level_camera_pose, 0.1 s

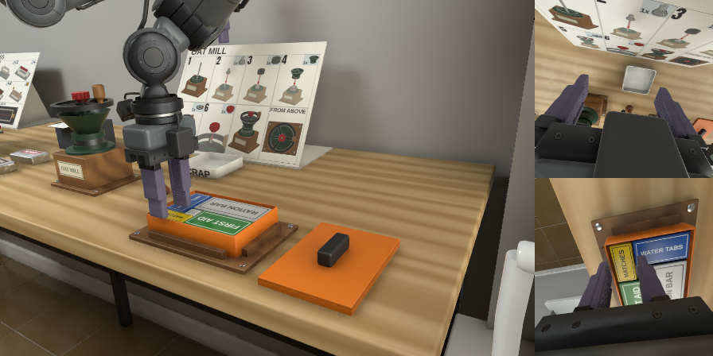R -154 227 560, 0 100 -1, 53 1 85, 37. L -145 0 1024, 0 100 0, 85 0 -53, 94. Base. Camera 285, -2 33 94, 100 5 0
R461557390500600499553501585037 L464500506500600500585500447094 B500500500

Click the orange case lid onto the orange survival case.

R462550390500600500555500584045
